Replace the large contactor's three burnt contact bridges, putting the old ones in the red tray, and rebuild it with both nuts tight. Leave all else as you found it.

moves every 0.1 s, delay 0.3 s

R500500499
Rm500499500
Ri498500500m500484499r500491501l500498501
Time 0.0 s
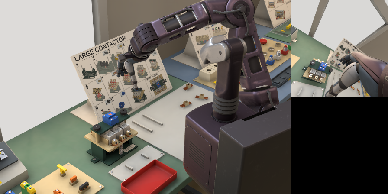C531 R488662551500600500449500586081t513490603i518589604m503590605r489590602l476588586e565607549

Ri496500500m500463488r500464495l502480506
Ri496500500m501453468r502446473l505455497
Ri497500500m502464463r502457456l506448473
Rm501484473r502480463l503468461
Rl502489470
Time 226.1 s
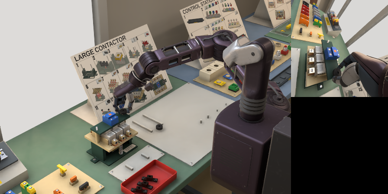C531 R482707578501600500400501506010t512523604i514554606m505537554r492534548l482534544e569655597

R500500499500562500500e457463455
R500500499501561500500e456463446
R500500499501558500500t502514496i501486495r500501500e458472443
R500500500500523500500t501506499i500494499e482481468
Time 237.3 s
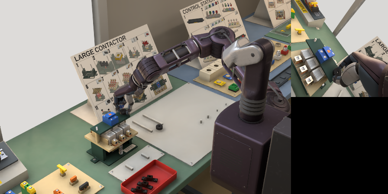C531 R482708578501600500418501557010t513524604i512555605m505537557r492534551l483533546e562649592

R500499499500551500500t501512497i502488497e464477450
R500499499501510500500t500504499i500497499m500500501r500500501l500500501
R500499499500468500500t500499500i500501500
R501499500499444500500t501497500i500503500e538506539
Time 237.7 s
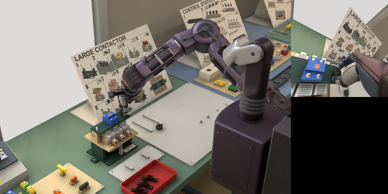C531 R482708578500600500484500599010t513523604i513555605m505537554r492533549l482533544e546636573

R501499500499439500500t500499500i500500499
R500500499500439500500t500498500i500502500e540515536
R500500498500439501500i500502500
R500500498500444501500
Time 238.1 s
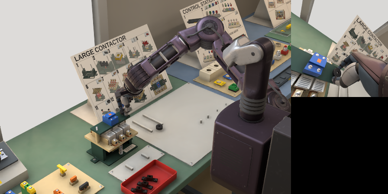C531 R482708578501600500441501580014t513521604i512557605m505537555r492533550l482533546e553636578

R499499499499449501500t500499500m500500502r500500501l500500501
R499499498499452501500e511546523
R499499498500451501500r500500501e501560520
R500500500500449500500t499505500i500495500m500500506r500500504l500500504e492563512
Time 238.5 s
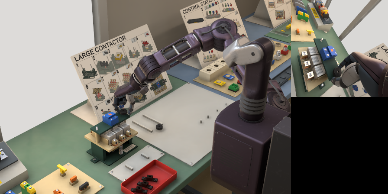C531 R482708578501600500400501505016t513519604i512560605m505537556r492533551l482533546e568646593

R500500501500445500500m500500505
R500500498500451501500i500495500
R500499497500489501500t500504500i500499500e496500498
R501499498501531500500t500502499i501495499
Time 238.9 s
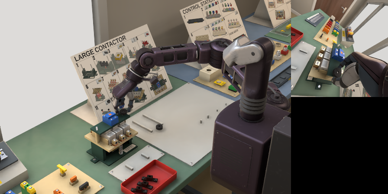C531 R482708578501600500420501441013t513522604i512558606m505536561r492533554l482533549e564667598

R502499499501552500500t501510498i501491498m500500499r500501499l500500499
R501499498501553501500t503513496i502485496m500500497r500500497l501500498
R500499498500551501500t503514496i502484495e508465495
R500499499500551501500t504515495i503482494m500500497r500500498l501500498
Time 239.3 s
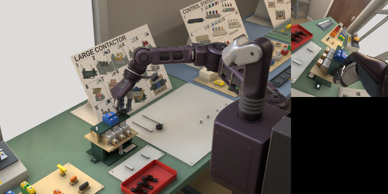C531 R482708578501600500410501456011t511523604i512557606m505537562r492534555l482533550e567664598

R500499499500552500500m500500497r500500498l500500498
R500499498500556500500r500500498l500500498
R500499498500560500500i502484495m500500497r500500498l500500498e468478476
R500499498501561501500r499500498l500500498e460470464
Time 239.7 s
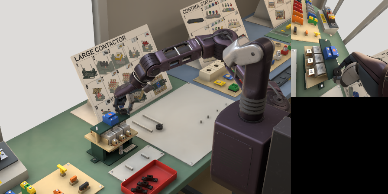C531 R482708578501600500403501524010t512524604i513556605m505537558r492534552l483533547e567652595

R500500498501561500500e457465453
R500500499501561500500t502515496i502486496m500500498r500501498l500501498e456468444
R500499499501544500500t501509498i501492498m500500499r500500499l500500499e468475451
R499499500501500500500t500502500i500499500m500500501r500500501l500500501
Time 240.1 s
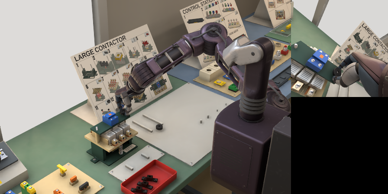C531 R482708578500600500452500588010t513524604i512555605m506537555r492533549l482533545e553641582

R500499500500461500500t501498500i500502500m500500501e526499524
R501499500499443500500t501497500i500503500
R501500500499439500500t500500499i500500499e542510539
R500500498499438500500t500499500i500501500
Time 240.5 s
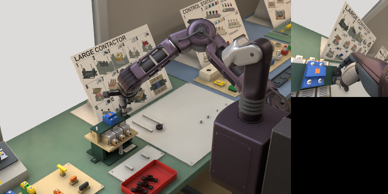C531 R482708577501600501464500593013t512521605i512557606m506537555r492534549l482533545e549635575

R500499497500440501500t500499500i500502500m500500503r500500502l500500501
R499499498500446501500
R499499499500452501500t500499500m500500503
R498499498499453501500r500500501l501500501e510547523
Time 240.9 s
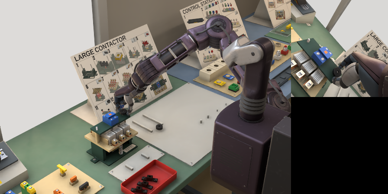C531 R482708578501600500407501536015t513520604i512559605m506537556r492534550l482533546e564640589

R499499499499451501500m500500502r500500502e502562521
R501500500500448500500t500504500i500495500m500500504r500500504l501499503e491563512
R501501500500444500500
R500500498500448501500t500504500i500495500l500500502
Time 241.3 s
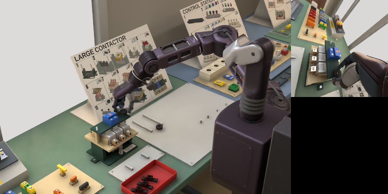C531 R482708577500600500404500471017t512519604i512560605m506537559r492534552l482533547e568657597

R500499497500467501500t500504500i501500499
R501499498501487501500t500501500i501497499
Rt500507498i501492498m500500499r500500499l500500499
Rt501513496i502485496m500500497r500500497l500500498
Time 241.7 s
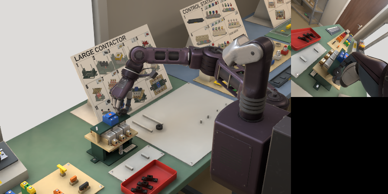C531 R482708578500600499441499419012t513522605i512557605m506536562r492534556l482533550e559670595

R500499499500501499500t502516495i503481495l501500498
R500499499500517499500t502524491i504474490m500500497l501500498
R500500499501539500500t503526489i505472488m500500497r500500498l501500498e526486511
R501500499501552500500t502528488i503472487r500500498
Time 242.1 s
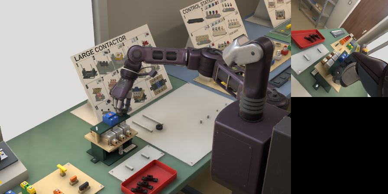C531 R482708578500600500443500418010t513524604i513556605m506537560r492534553l482533548e559670595

R501499499500554501500t504528488m500500497r500500498l500500498
R500500499500552501500t505527488i504472487r500500498l500500498
R500500499500551501500m500500497r500500498
R500500499500550500500
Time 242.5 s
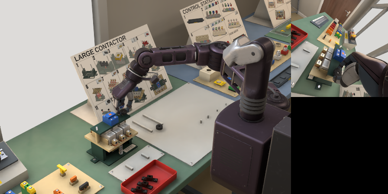C531 R482708577501600500406501465009t511525604i514555605m506537557r492533551l483533546e568663598

R499500499500554500500t506527489r500501498l500501499
R499500499500558500500m500501499l500501499e470478479
R499500498500561500500e461466466
R499500498500561500500e457456452
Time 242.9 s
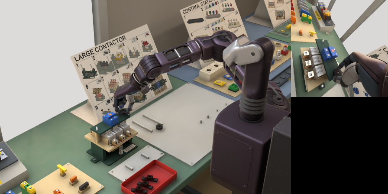C531 R482708577500600500403500525009t512525604i514555605m506537554r492533549l482533545e568656597

R499500499501562500500e455460443
R500500500501556500500t505523491i503478491r500501499l500501499e460472444
R500499500501519500500t502509498i501491498e485482471
R500500500500475500500t500499500i500501500r500499500l500500501
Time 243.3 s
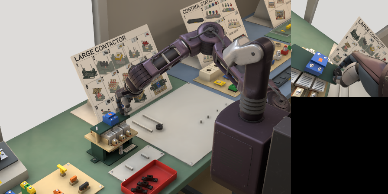C531 R482708577500600500463500593010t512524604i514554605m506538553r492534548l482534544e550639579

R501500500499446500500t501497500i501503500r500499501l500499501e536504537
R501500500499439500500t500501500i501500500
R500500499500439500500t499500500i501501500
R500499498500439500500t499498499i500503500e536517532
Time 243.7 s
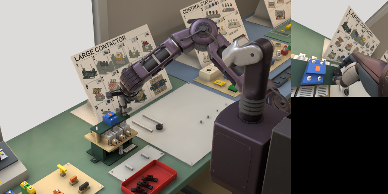C531 R482708578500600500452500588014t513521605i513556605m506538553r492534548l482534544e552635577

R500499498500443501500i500504500
R499499498499448501500
R498499498499451501500t500499500i499500500m500499503r500500502l500500501e513545524
R499498499500451501500m500499506l501498502e504559522
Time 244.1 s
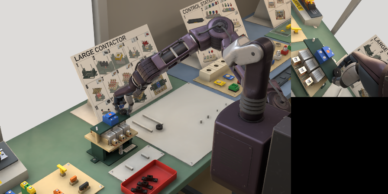C531 R482708578501600501406501535016t513520604i514559605m506538553r492534548l482534544e563640588

R500499500500450500500t500503501i499496500m499499509r499500507l501499506e495563514
R501500500500446500500t500504501i500495500
R500501498500445500500i500495500
R500499498500474501500t500505500i500499500r500500501e485506494
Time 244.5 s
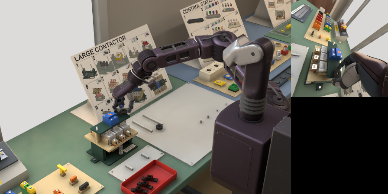C531 R482708578501600500408501460016t512519604i513559605m506536559r492534551l482532547e567662598

R501499498500510501500t500505500
R502499499501534500500t501506498i501494498
R501499499501540500500t502516495i502481494m500500498r500500498l500500498
R499499498500541500500t505524490i505471488m500500497
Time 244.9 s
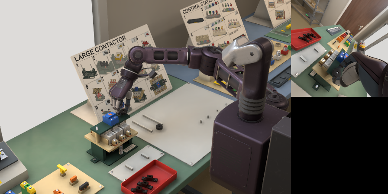C531 R482708578500600500428500430012t512522605i513557606m505536563r491534555l482533550e563668597

R500499498500541501500t505527489i505469487r500500497e511472499
R501499498500540501500t506528488i506471487m500500497l501500498
R501498498501540500500i505472487r500500498
R500499498501540500500t509527489i505472487m500500497r500500498l501500498
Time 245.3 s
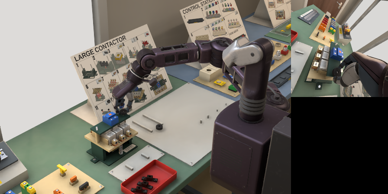C531 R482708578501600500402500478009t510524604i513554605m505536560r492534553l482533548e569660598

R500499497501541500500r500500498l500500498
R500499497501541500500e481484486
R500499497501541500500t511527488i505473487m500500497r500500498l500500498e477481481
R500498497501541500500e474481478
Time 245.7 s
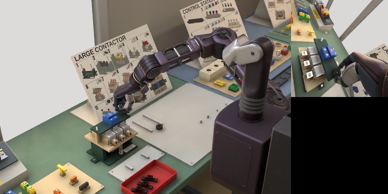C531 R482708578500600500406500533008t508525604i513554605m505536557r492533551l483533546e566651595

R499498497501539500500e473479474
R499499497501531500500t512527488m500501498r500501498l500501499e477480475
R500499498500486500500e510508510
Rt516527488i505474488
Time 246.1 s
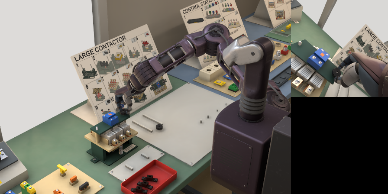C531 R482708578500600499437501578007t507525603i513553605m505536554r492533549l482533544e557644587

hold
hold
hold
Rt505515496i502486496r500501500
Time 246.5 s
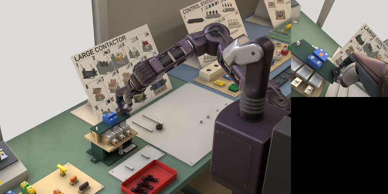C531 R483708579500600499428501569008t511525604i513553605m505537553r492534548l482534543e559646589

R498498497t501500500i500499500r500500499
Rt501498500i500502500r500499500
Rt501496500i500503500r500499500
Rt503490500i500510500m500500502r500500502l500500501
R500499498t504489500i500512500m500500505r500500503l501498502
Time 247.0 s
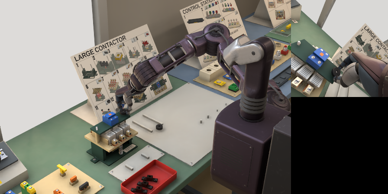C531 R482708578500600499428501569011t509523604i513555605m505537553r492534547l482534543e559646589

Ri500507500r500501504l500499504
Rt501497500m500500505r500500504
Rt500501500m500500505r500499503l500500502
R500494499r500499503l500500501
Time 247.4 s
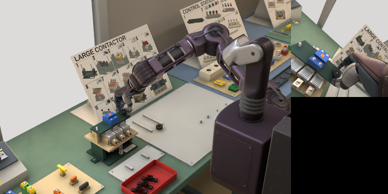C531 R482708578500600499428501569023t512515604i512563605m505537555r492534549l482533544e559646589

R500488499l500500501
R502484499501499500500m500500501l500500501
R505485501501498500500r500501501l501500502
R514493506500494500500
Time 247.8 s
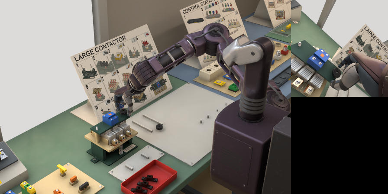C531 R482707578500600499428501569026t513513604i512566605m505537561r492533553l482533548e559646589

R524503512500490500500
R536515518500485500500e545511522
R545523522500481500500e555517523
R548530524500480500500e560524522
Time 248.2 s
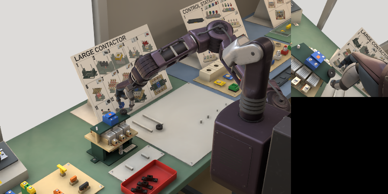C531 R486702580500600500424500565026t513513604i512566605m505537562r492534555l483533550e567645592

R546535523501481500500e556528517
R538540519501484500500
R528542513500488499500
R516537507500493499500
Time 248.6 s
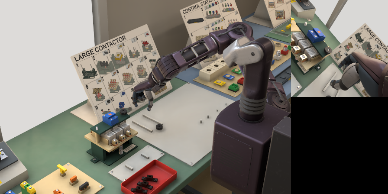C531 R503712589500600500410500544026t513513604i512566605m505537562r492534555l483533550e589653600

R507527503500497500500
R502515500500499500500
R500505499
hold
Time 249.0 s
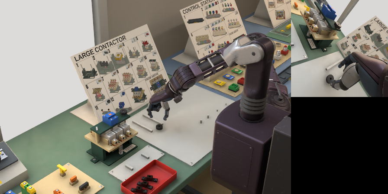C531 R513726594500600501405500531026t513513604i512566605m505537562r492534555l483533550e597661602

hold
hold
R501506500
R501512502t500506500i500494500
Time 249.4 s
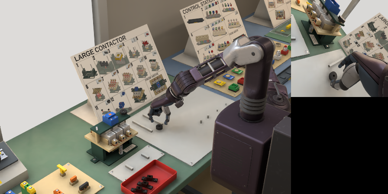C531 R514730594500600501405500530026t513513604i512566605m505537562r492534555l483533550e598663603

R501516502t500512500i500488500
R500514500i500488500
R500509499t500509500i500494500
Rt500498500
Rt500504499i501492498
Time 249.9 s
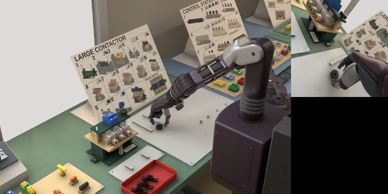C531 R514735595500600500405500530015t513520604i512558606m505537562r492534555l483533550e597666603

Rt501510497i502485496m500500497r500500497l500500498
Rt502516495i503483494
Ri503485495
Rt502518495i503484495m500500497r499500498l501500498
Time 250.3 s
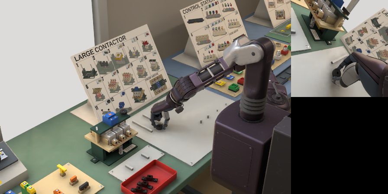C531 R514737595500600501405500530012t513521604i513555606m505537562r492534555l483533550e597667603

Rt501517495r499500498
Rm500500497r500500498l500500498
hold
Rt502517495m500500498r500500498l500500498
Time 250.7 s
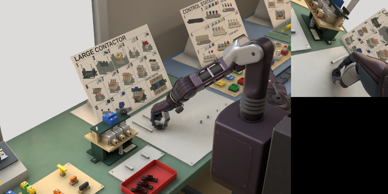C531 R514737595500600501405500530011t513522604i514554606m505537558r492534552l483533547e597667603

R500496499
R499488498i502483494m500500498r500500498l500501498e502490499
R498474497500498501500e502483497
R495460495500496500500
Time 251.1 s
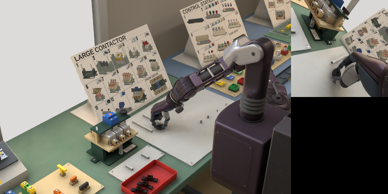C531 R514737595500600501405500530011t512523604i514554606m505537555r492534550l482533545e597667603

R490449491500492500500t503517495m500501499r500501499l500501499
R482444485500486500500
R473448478500479500500
R464454472500472499500
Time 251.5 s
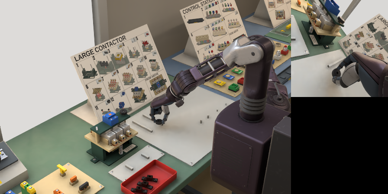C531 R513725594500600500404500527011t512523604i514554606m505537554r492534548l482534544e598658602

R458463467500467499500r499501499l500501500
R454472463500464500500
R452480461500461500500
R450486460500460500500e436514485
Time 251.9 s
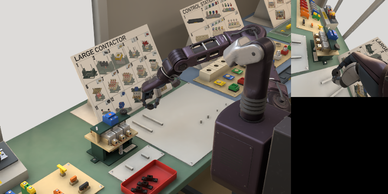C531 R501705585501600501400501496011t513523604i514554606m505538553r492535548l482534543e586650599

R449490459499459500500e430517476
R448492459500459501500e426518465
R452497462500462501500e429518455
R459503467500467501500
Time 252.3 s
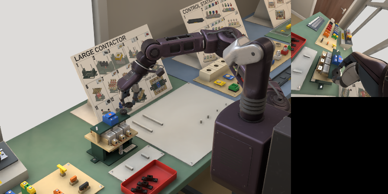C531 R482697570501600501416501445011t513523604i514554606m505538553r491535547l481535543e561655593

R471509475500476501500
R484513486500487501500
R494512495501495501500
hold
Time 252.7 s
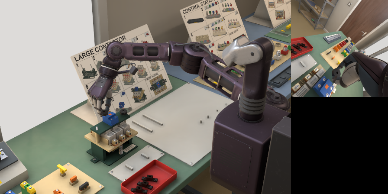C531 R463697556501600500454500411011t513523604i514554606m505538553r491535547l481535543e535662575

hold
hold
Rt503517495i501483494r500501500
hold
